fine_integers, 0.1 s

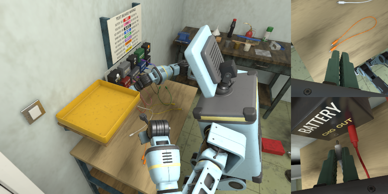R 691 -3 168, 62 43 -66, 3 -85 -53, 11. L 352 299 276, 34 -28 -90, -64 -77 0, 4. Base. Camera 143 738 981, 34 -67 -66, -89 -46 1
69099,-337,16828,-24499,2076,-8552,1055,35208,29922,27594,27446,-9947,6402,360,0,0,0

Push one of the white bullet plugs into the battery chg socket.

70067,-398,16801,-24503,2087,-8574,0,35189,29940,27602,27442,-9948,6408,680,11,4,2
